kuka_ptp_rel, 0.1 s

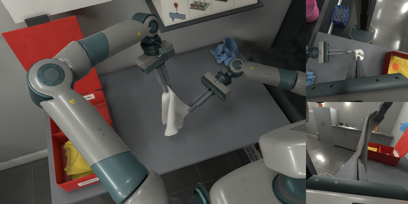R joints 54 39 -68 98 -50 58 -75, 509 3 208, -31 90 -31, 95 32 -3, 3. L joints 115 29 -111 97 -49 80 -98, 537 96 361, -30 -16 -94, -39 92 -3, 3. Torso joints 744. Base. Camera 2 270 1126, 54 -12 -83, -30 -95 -6

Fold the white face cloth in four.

R: PTP_REL {A1 1.50, A2 1.11, A3 -0.96, A4 1.79, A5 -1.96, A6 -0.83, A7 2.80}
R: GRIP(0.4)
L: PTP_REL {A1 -0.05, A2 1.10, A3 -0.28, A4 1.04, A5 -0.01, A6 -1.63, A7 2.63}
L: GRIP(0.0)
